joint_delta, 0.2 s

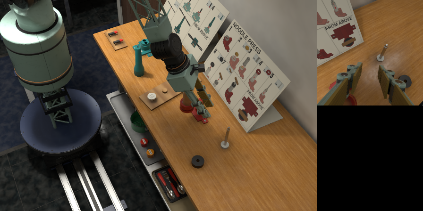R joints 63 42 108 77 11 85, 494 -776 972, 38 -33 -86, -67 -74 -2, 44. Torso joints 161. Camera -123 -1591 2241, 28 56 -78, 90 -44 0

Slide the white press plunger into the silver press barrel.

R506503512690510304500
